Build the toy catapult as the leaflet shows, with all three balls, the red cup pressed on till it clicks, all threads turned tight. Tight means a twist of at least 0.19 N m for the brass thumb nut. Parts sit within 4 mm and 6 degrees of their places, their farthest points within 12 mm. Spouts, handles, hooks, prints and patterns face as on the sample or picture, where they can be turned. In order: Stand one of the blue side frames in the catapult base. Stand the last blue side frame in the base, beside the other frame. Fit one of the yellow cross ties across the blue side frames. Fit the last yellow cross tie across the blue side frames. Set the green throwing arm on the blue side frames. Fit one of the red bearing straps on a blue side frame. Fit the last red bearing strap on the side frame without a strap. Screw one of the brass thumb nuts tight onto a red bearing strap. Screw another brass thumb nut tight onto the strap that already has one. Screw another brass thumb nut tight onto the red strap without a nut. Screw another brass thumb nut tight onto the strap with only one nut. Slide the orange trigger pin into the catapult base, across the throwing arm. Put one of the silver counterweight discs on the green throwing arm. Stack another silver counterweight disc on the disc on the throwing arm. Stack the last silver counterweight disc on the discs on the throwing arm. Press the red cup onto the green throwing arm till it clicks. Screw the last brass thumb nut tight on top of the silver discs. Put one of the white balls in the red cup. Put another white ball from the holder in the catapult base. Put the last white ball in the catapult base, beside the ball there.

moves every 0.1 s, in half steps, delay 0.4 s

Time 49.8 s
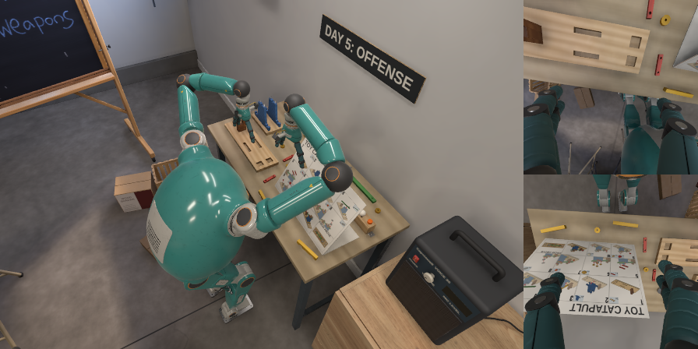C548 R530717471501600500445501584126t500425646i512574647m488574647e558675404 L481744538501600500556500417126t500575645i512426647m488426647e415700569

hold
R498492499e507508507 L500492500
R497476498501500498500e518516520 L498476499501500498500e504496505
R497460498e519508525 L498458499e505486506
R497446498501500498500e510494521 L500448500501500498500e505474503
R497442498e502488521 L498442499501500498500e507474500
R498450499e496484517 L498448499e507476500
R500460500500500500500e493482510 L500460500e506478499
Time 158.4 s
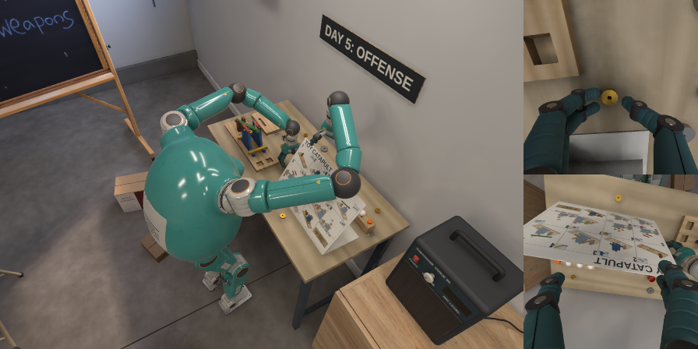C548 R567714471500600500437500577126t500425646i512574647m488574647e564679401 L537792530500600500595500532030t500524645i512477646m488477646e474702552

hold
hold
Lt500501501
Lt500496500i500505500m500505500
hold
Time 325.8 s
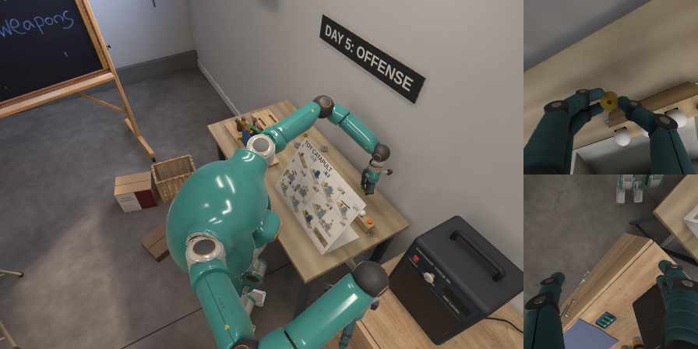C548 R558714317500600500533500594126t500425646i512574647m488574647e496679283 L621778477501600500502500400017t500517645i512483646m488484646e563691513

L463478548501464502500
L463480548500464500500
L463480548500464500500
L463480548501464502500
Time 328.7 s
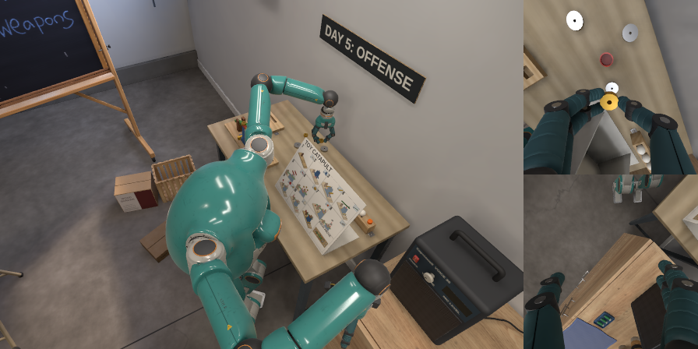C548 R559714318500600500531500595126t500425646i512574647m488574647e497678281 L573755534499600500600501495017t500517645i512483646m488484646e500683539

B494479531
B496487520
hold
hold
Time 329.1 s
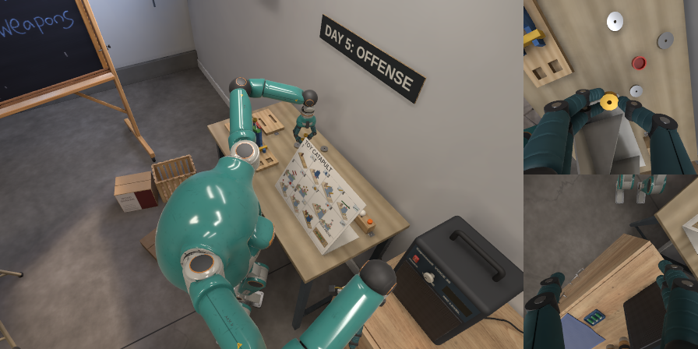C548 R562714318500600500519500598126t500425646i512574647m488574647e506678275 L550754534500600500600500507017t500517645i512483646m488484646e477683531

hold
hold
hold
hold
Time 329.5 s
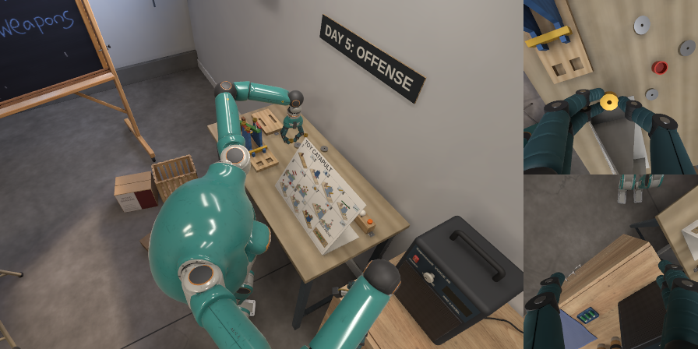C548 R564714318500600500513500599126t500425646i512574647m488574647e511678272 L538754533500600500599500513017t500517645i512483646m488484646e465683526

hold
L500500502
L495492513
L491484527
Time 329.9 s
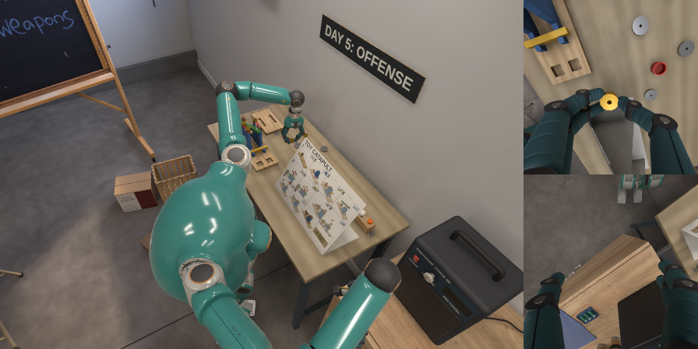C548 R564714319500600500513500599126t500425646i512574647m488574647e511678272 L539754534500600500599500513017t500517645i512483646m488484646e466683526

L483472546
L477464563
L472458574
L466454576e486504498
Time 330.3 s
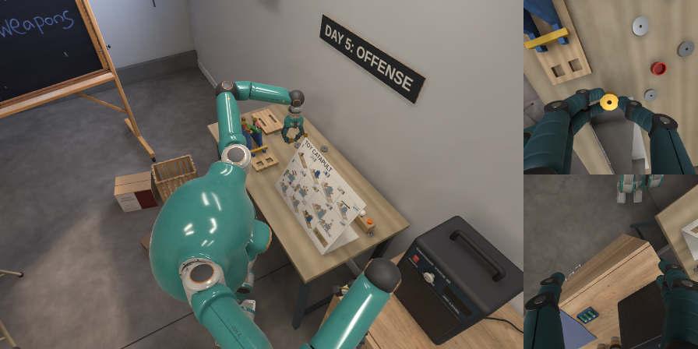C548 R564714319500600500513500599126t500425646i512574647m488574647e511678272 L538754535500600500599500513017t500517645i512483646m488484646e466683526

L452458574e477506496
L439466565e469502493
L423476549e454500487
L417486533e446502484
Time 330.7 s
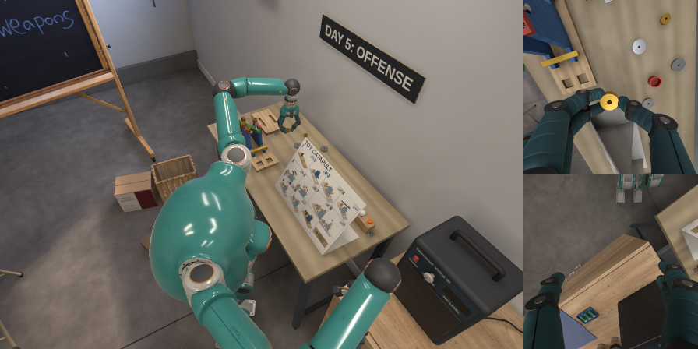C548 R564714319500600500513500599126t500425646i512574647m488574647e511678272 L534746548500600500599500513017t500517645i512483646m488484646e463682525

L440494519
L471500507
L486504502
L488502501
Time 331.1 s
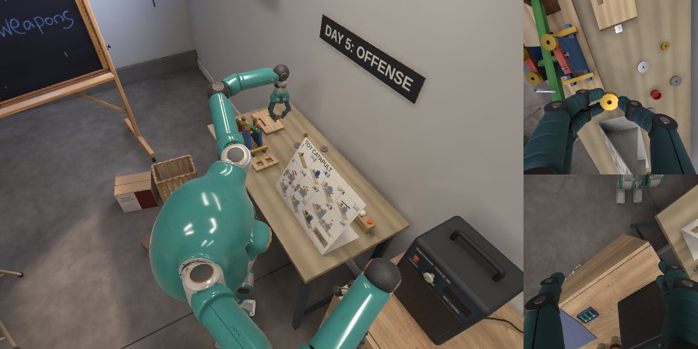C548 R564714319500600500513500599126t500425646i512574647m488574647e511678272 L521739561500600500599500513017t500517645i512483646m488484646e456683524

L488502501
L486502502
L486502502
L486502502e493480489
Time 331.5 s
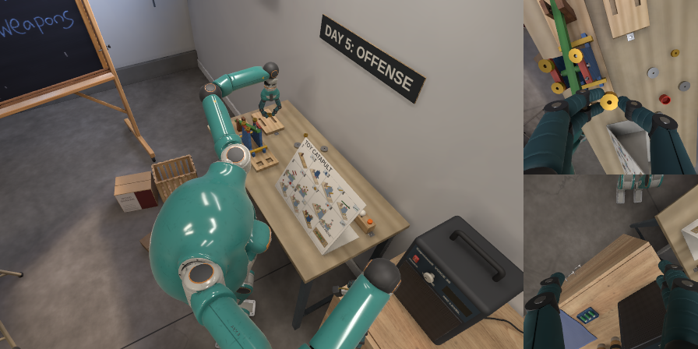C548 R564714319500600500513500599126t500425646i512574647m488574647e511678272 L511738564500600500599500513017t500517645i512483646m488484646e450683522

L486502502e500458484
L486502502e504448481
L486502500498500498500e513436476
L486502498496500498500e531418468
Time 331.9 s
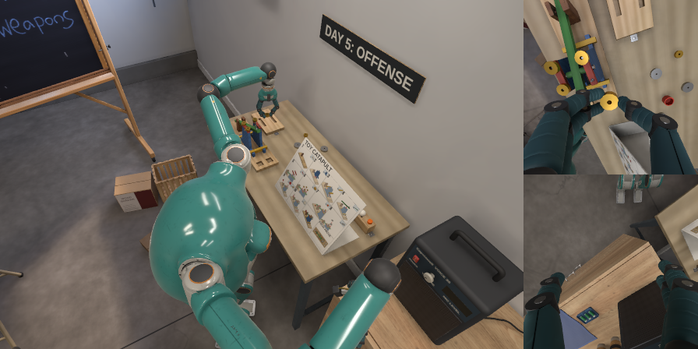C548 R564714319500600500513500599126t500425646i512574647m488574647e511678272 L508739564500600500599500513017t500517645i512483646m488484646e448683521

L486502500e548412462
L485510506502498500500e551430468
L477534507e528468485
L474552505
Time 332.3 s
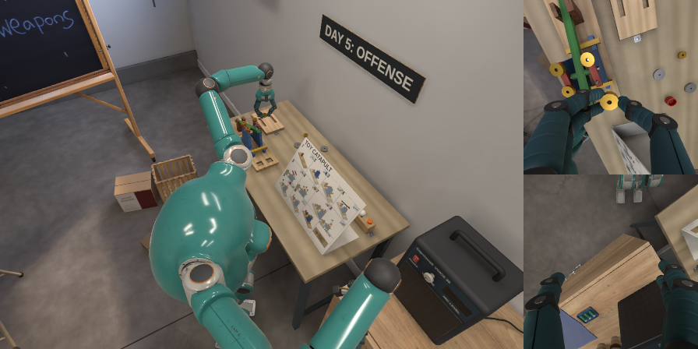C548 R564714319500600500513500599126t500425646i512574647m488574647e511678272 L505739564500600500599500513017t500517645i512483646m488484646e449672517

L482548504
L494534503
L500516498
L500504498
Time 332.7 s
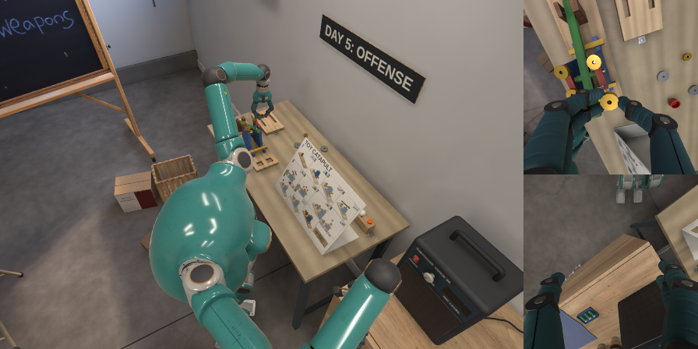C548 R564714318500600500513500599126t500425646i512574647m488574647e511679272 L502742565500600500599500514017t500517645i512483646m488484646e458658511

hold
hold
L496500498
L493502495500502500500
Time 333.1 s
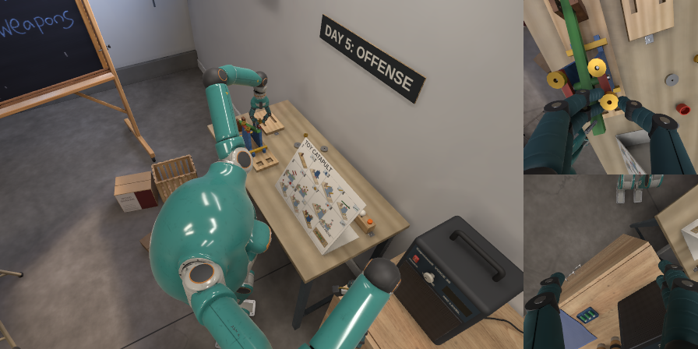C548 R564714319500600500513500599126t500425646i512574647m488574647e511678272 L500750565500600500599500513017t500517645i512483646m488484646e458660512

hold
L500502500
L500508500
L500514500
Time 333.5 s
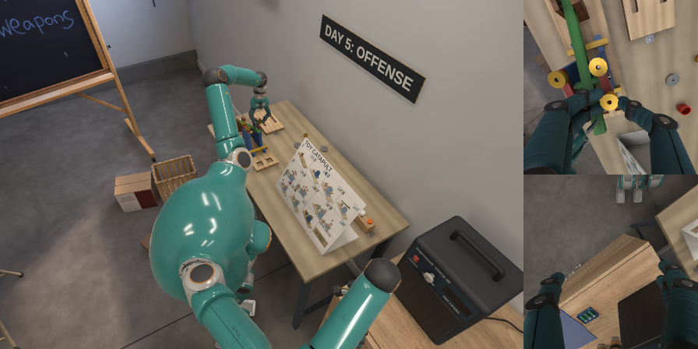C548 R564714319500600500513500599126t500425646i512574647m488574647e511678272 L499750565500600500599500513017t500517645i512483646m488484646e458660512

L500516500
L500514500500508500500
L502508500500548500500
L502502498500592500500
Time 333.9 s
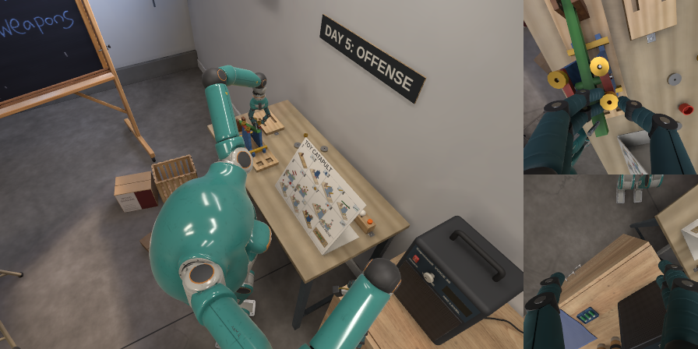C548 R564714319500600500513500599126t500425646i512574647m488574647e511678272 L499752565500600500599500513017t500517645i512483646m488484646e458660512

L500500498500612500500
L500500498500616500500e475524509
L500500500500618500500
L500500500500616500500
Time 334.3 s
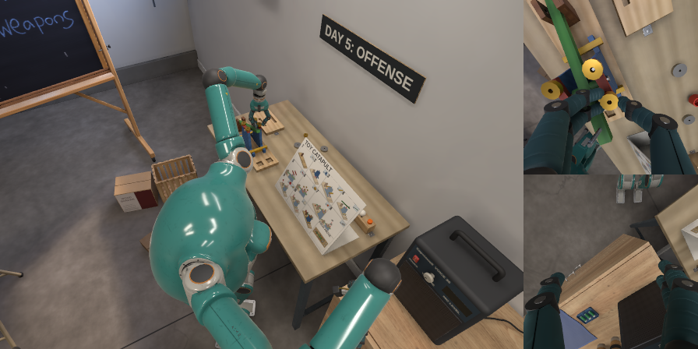C548 R564714319500600500513500599126t500425646i512574647m488574647e511678272 L499754565500600500599500488017t500517645i512483646m488484646e457661513

L500500498500616502500
L500500498500608502500
L500500500498570500500e498504500
Lt500491497i500507498m500509497
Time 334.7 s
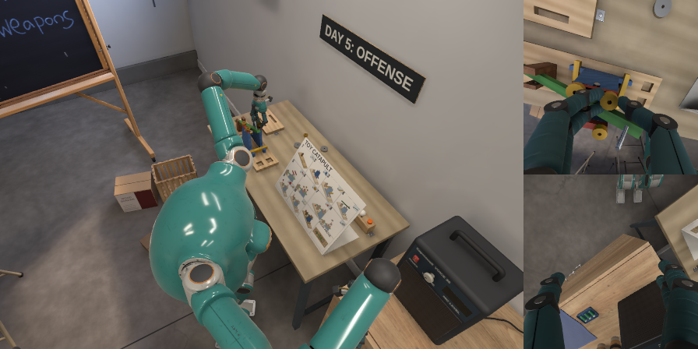C548 R564714319500600500513500599126t500425646i512574647m488574647e511678272 L499754565499600500555501417017t500517645i512483646m488484646e452666515

L502500500500504500500
hold
hold
L500500500500496500500t500493498i500506499m500507498
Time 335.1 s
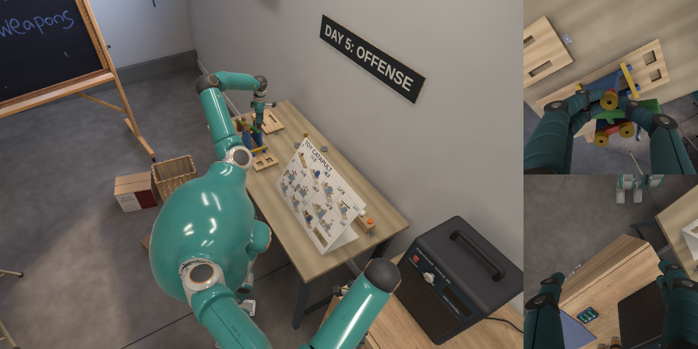C548 R564714319500600500513500599126t500425646i512574647m488574647e511678272 L499754564499600501495500400017t500517645i512483646m488484646e450668515

L500500500500484500500t500498499i500502499m500502499
L500500498504446500500t500501500i500499500m500499500
L502498496508408499500t500502500i500497500m500498500
L502498498506390499500t500503500i500497500m500498500
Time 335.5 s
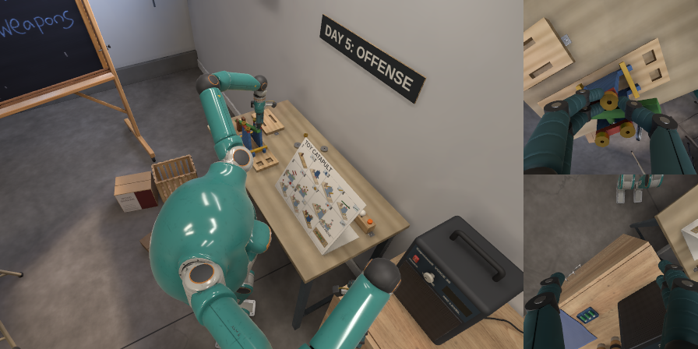C548 R564714319500600500513500599126t500425646i512574647m488574647e511678272 L499754564499600501495501400017t500517645i512483646m488484646e450668515

L502500500502388500500t500502500
L502500502500386500500
L500500502500386500500
L500500502502386500500i500501500
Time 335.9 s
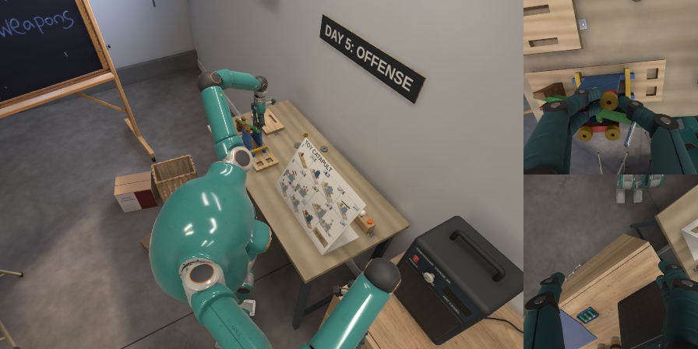C548 R564714319500600500513500599126t500425646i512574647m488574647e511679272 L499754564498600504542504410021t500519646i512481646m488481647e452665514

L500500502502392500500t500501500m500499500
L500500502500432500500i500500501
L500502500500476498500
L500502500
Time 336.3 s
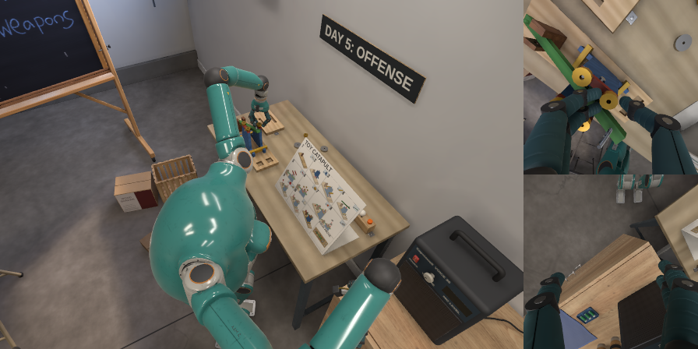C548 R564714319500600500513500599126t500425646i512574647m488574647e511679272 L499754564497600502596504472024t500521646i512480646m488480646e459660513

hold
L502500500500502500500t500496500i500504500m500504500
L502502500500508500500t500497499i500503499m500502500
L502502500500522500500t500493498i500505498m500505499
